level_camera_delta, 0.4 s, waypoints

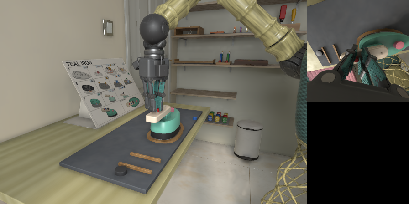R 1 165 605, -1 100 -2, 82 2 57, 13. Camera 306, 0 25 97, 100 0 0

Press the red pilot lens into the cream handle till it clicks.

R503512508502500499493
